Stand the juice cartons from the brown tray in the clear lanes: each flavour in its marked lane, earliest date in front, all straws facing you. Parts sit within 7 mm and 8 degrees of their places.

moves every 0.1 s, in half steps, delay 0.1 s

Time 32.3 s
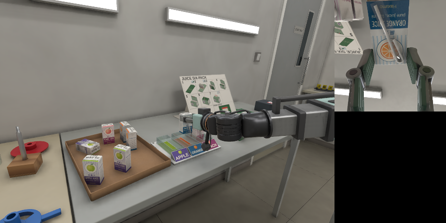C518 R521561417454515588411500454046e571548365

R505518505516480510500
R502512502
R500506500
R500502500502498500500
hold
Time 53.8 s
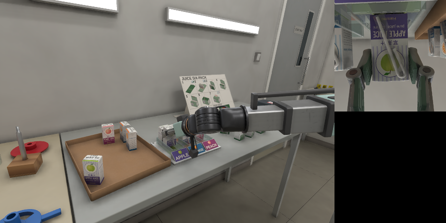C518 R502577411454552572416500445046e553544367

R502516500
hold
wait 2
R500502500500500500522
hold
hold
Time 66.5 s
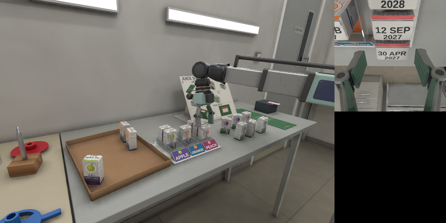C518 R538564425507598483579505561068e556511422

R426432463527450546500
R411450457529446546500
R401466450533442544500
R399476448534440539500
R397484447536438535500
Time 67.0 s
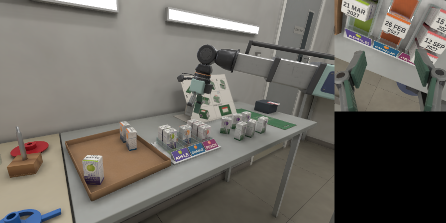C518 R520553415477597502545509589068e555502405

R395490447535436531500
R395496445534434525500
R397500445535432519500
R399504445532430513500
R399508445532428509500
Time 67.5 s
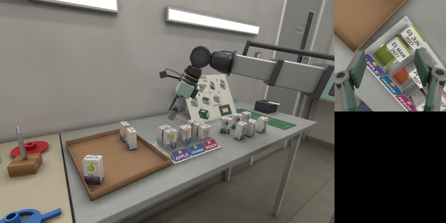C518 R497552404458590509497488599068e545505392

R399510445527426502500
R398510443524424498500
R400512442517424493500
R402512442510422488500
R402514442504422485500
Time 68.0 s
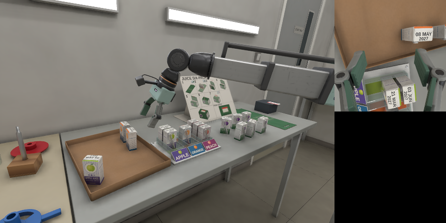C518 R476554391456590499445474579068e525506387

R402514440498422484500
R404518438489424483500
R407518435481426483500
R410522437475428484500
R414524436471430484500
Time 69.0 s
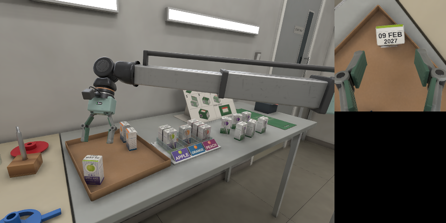C518 R443564368498586450400500504068e469516392

R499504494496496499500
hold
hold
hold
R499512494
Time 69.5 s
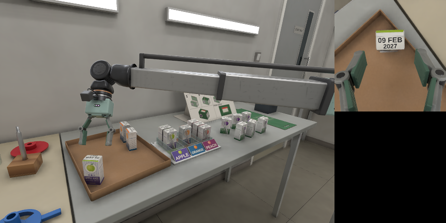C518 R443565367499585448400500502068e468517392

R500524486
R498544474
R499556468
R499558466
R499550468
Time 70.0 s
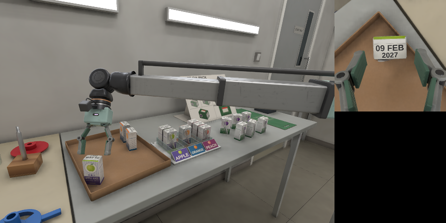C518 R443573362499585448400500502068e468525388

R500536476
R500526486
hold
hold
hold
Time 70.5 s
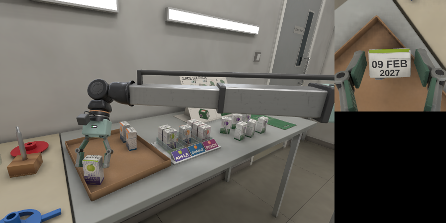C518 R443579359499585448400500502068e468530385

R500500498500500502476
hold
hold
hold
hold
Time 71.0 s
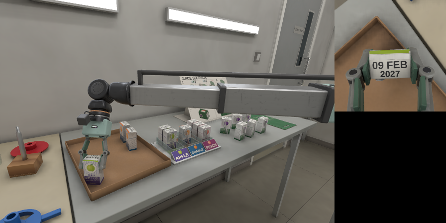C518 R443579359499585448400500502046e468530385

hold
R500500500500500500497
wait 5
R500488502
R503474504500506500500
R514456512500526500500
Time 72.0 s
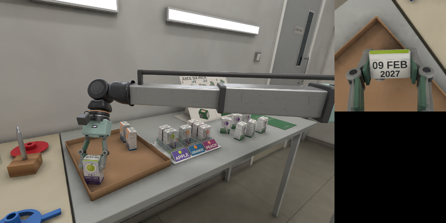C518 R443577359498585448400500503046e468528385

R530448522500548500500
R548448533500566500500
R559452542500576500500
R564456547500578500500
R566460547500578500500
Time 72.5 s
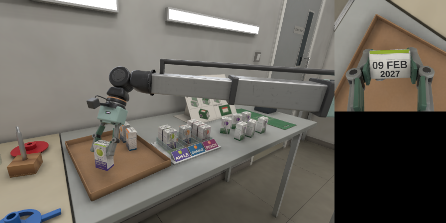C518 R452567366476586454412500547046e490519388

R568464548500578500500
R568466550500580500500
R569466552500580500500
R571470552500580500500
R570470550500578500500
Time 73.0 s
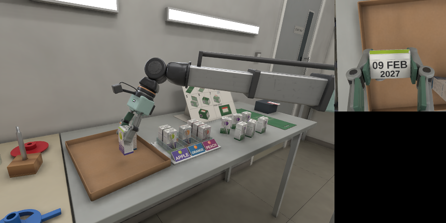C518 R467560377454586476453500588046e517513386

R570470550500578500500
R571470552500578500500
R573474552500580500500
R573474554500580500500
R575474551500580500500
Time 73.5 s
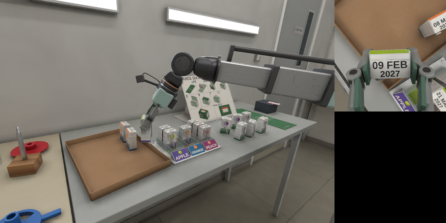C518 R482554388448586505509500600046e536508381

R575476553500580500500
R577480553500580500500
R577486553500580500500
R575492551502576500500
R565502545502568500500
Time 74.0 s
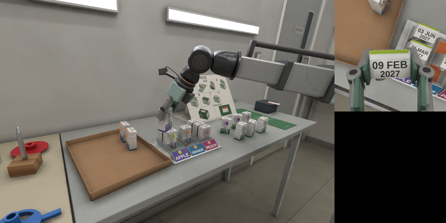C518 R499550399460586533563500578046e546505377

R552512535502558500500
R534518521500542500500
R518518511500528500500
hold
R502506502500506500500
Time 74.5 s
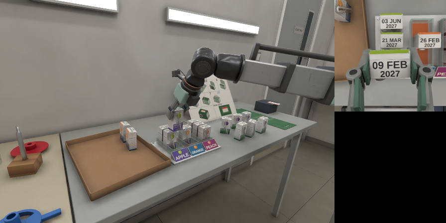C518 R506553404471585544583500555046e547508376

hold
hold
hold
R500508500
R500520500
R500538500
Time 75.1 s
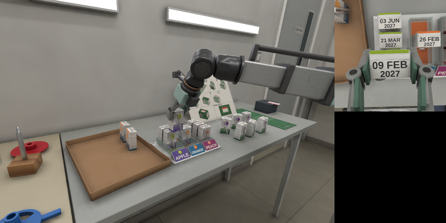C518 R506554404472585544584500555046e547509376

R500554500
R500562498
R502566498
R502566498
R502566500
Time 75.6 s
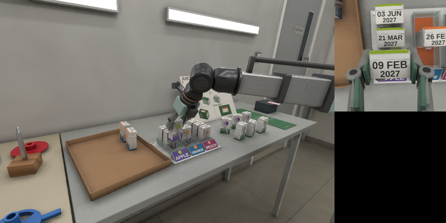C518 R506566404472585544584500555046e547520375

R500556500
R500548500
R500532500
R500522500
R500510500
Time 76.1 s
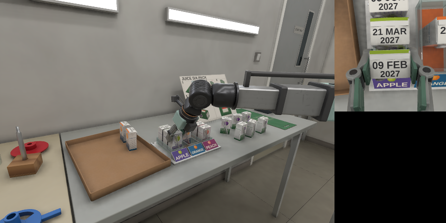C518 R506577404472585544584500555046e547528375

hold
hold
hold
R500500500500500500522
hold
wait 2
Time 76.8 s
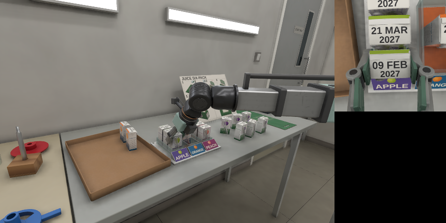C518 R506578404471585544584500555055e547529376

hold
hold
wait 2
R500486500
R500468500500498500500
R496440503500492500500
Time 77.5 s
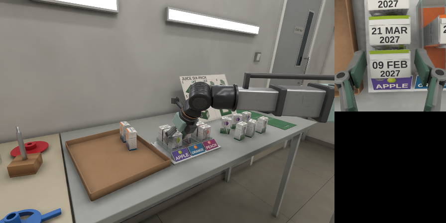C518 R506576404471585544584500555068e547527376

R487422508500482500500
R467426523500462500500
R445442539500444500500
R427462551500432500500
R419476555500428500500
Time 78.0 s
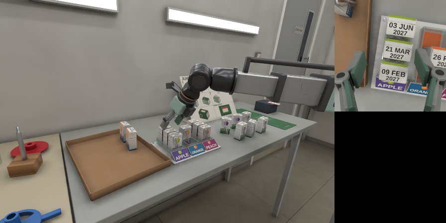C518 R498562410460586533564500577068e545515385

R418482557500426502500
R418486557500426502500
R420490557500426502500
R417492555500426500500
R417496555500426500500
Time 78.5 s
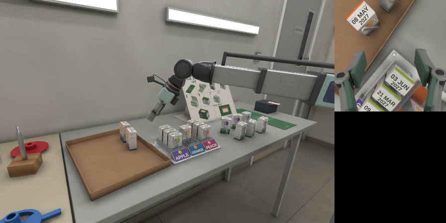C518 R480559422449586508515500599068e533513409

R417500553500426500500
R417506551500426502500
R418512545500428502500
R426520535500436502500
R440526521500446500500
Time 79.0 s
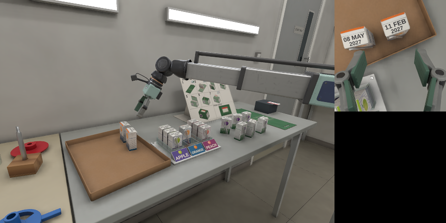C518 R463561432452585480463500593068e513514433

R459526508500460500500
R476520502500474500500
R490512498500486500500
hold
hold
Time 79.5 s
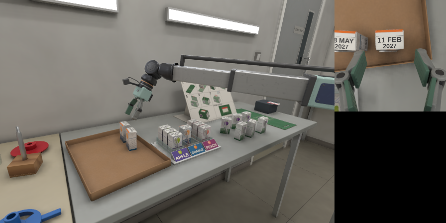C518 R457565433457585471445500584068e504517439

hold
R495510497
R489524494
R478542487
R471556482
R469558480
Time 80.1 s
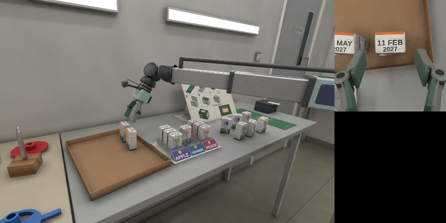C518 R455569431457585471445500584068e501523437

R473552484
R482538489
R489526492
hold
hold
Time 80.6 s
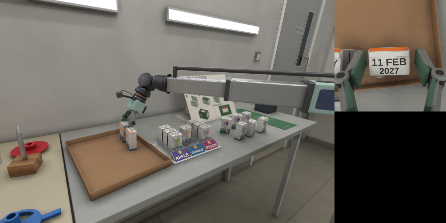C518 R450579429457585471445500584068e498530435

hold
R500500500500500500476
hold
hold
hold
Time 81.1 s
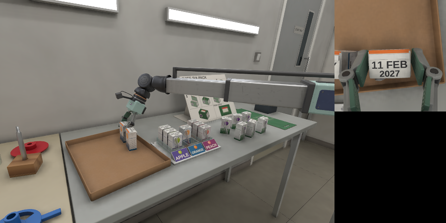C518 R450579428457585471445500584046e498530435

hold
hold
R498500500502500500497
hold
hold
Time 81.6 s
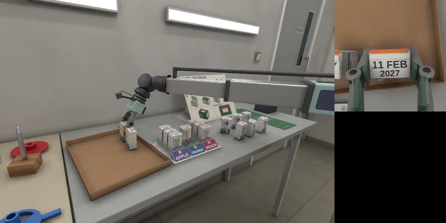C518 R450579428457586472445500584046e497530435

hold
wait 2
R500484500500502502500
R502464500500508502500
R508428499500526502500
R520398497500544500500
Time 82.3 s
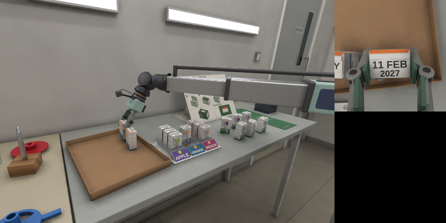C518 R450573428455585474449500586046e499525433

R542384494500558500500
R565384490500566500500
R591400484500568500500
R608420480500570500500
R624442475500570500500
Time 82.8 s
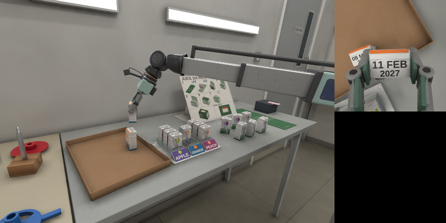C518 R462552427449586494489500599046e512508422

R632460474500570500500
R638478475500568500500
R640488473500568500500
R640496473500568500500
R640502473500570500500
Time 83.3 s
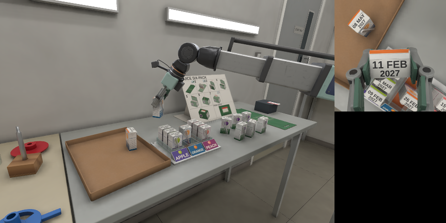C518 R494546420454585523544500590046e544501400

R640508473500570500500
R634518476500568500500
R610526479500556500500
R581532486500544500500
R545530491500530500500
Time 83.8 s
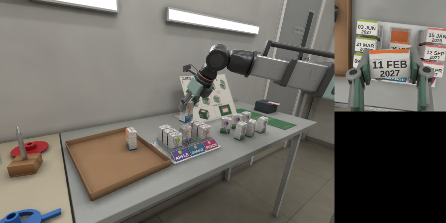C518 R520550415468585541579500561046e562505386

R521526495500518500500
R508516497
R502508500498504498500
hold
hold
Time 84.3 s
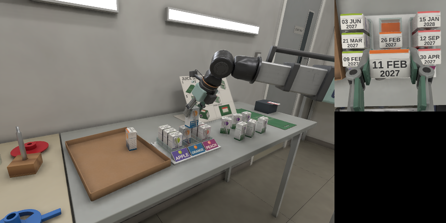C518 R523553415472586543584500555046e563508384

hold
R502508500
R500520500
R500538500
R500552500
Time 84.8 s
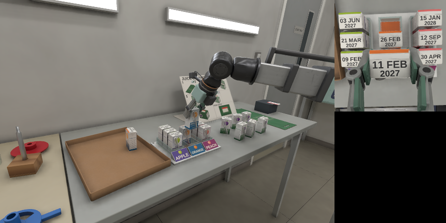C518 R523556415472586543584500555046e563510384

R500564500
R500566500
R500568500
R502564500
R502556500
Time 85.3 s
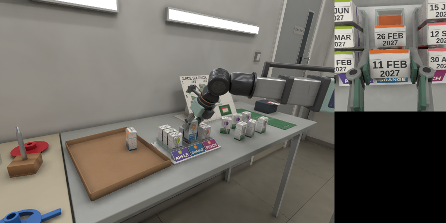C518 R523570415472586543584500555046e563522384

R502546500
R500532500
R500522500
hold
R500504500
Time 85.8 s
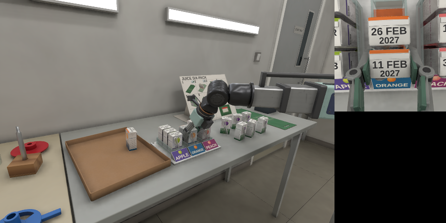C518 R523578415472586543584500555046e563528384

hold
hold
hold
R500500500500500500522
hold
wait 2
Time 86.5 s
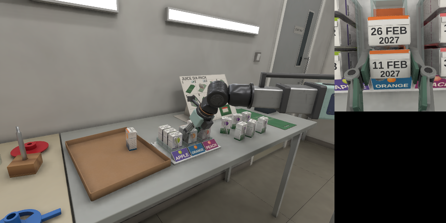C518 R523578415472586543584500555067e563528384

hold
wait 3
R500486500
R500468500500498502500
R498438498500492502500
R492416499498482500500
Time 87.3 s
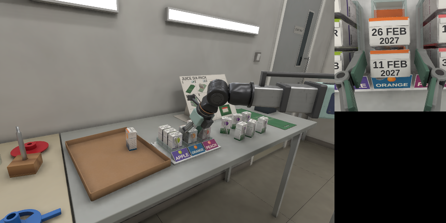C518 R523575415471586543583500555068e564525384

R469410499496464501500
R443418498494446501500
R417440498496434499500
R403458501498430498500
R395474500501428496500
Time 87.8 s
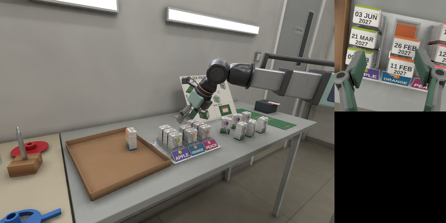C518 R513558415460587529561502579068e558511392

R393484500503428493500
R391492498502430490500
R391500498504430487500
R391504498504430485500
R394508498506430483500
